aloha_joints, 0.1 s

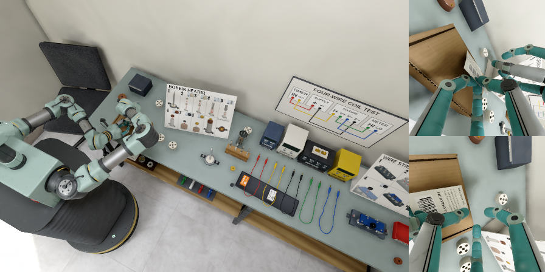R joints 107 32 -121 104 88 -58 136, 591 -132 150, 43 15 -89, 72 -65 24, 33, tips 0 -25 146, 21 12 147, -21 12 147. L joints 73 -1 -106 111 57 -131 -22, 503 -104 122, 88 -10 -47, 47 3 88, 0, tips 0 10 144, 6 -2 143, -4 -1 144. Torso joints 372. Base. Camera 7 -792 1442, 43 16 -89, 44 -90 5
[1.270, -0.023, -1.841, 1.936, 0.988, -2.279, -0.377, 0.00, 0.000, 0.010, 0.144, 0.006, -0.002, 0.143, -0.004, -0.001, 0.144, 1.860, 0.550, -2.112, 1.817, 1.537, -1.016, 2.378, 0.24, 0.000, -0.025, 0.146, 0.021, 0.012, 0.147, -0.021, 0.012, 0.147, 0.372, 0.000, 0.000, 0.000]

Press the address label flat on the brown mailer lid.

[1.232, -0.034, -1.887, 1.919, 0.948, -2.281, -0.345, 0.08, 0.000, -0.006, 0.135, -0.013, 0.008, 0.128, 0.019, 0.011, 0.126, 1.804, 0.482, -2.115, 1.785, 1.506, -1.013, 2.435, 0.24, 0.000, -0.025, 0.146, 0.022, 0.012, 0.147, -0.022, 0.012, 0.147, 0.372, 0.000, 0.000, 0.000]
